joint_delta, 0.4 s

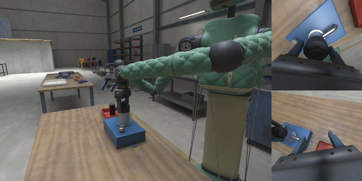R joints -16 38 40 127 -124 83 -7, 547 -634 243, 67 7 -74, 10 -99 0, 75. L joints 83 -13 -100 78 -96 80 -161, 613 -415 167, 0 0 -100, -96 -29 0, 83. Torso joints 755. Camera 1231 202 476, -75 -63 -23, -64 77 -2

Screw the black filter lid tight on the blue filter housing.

R500499500499500499499500 L483502517499480519972500 T501
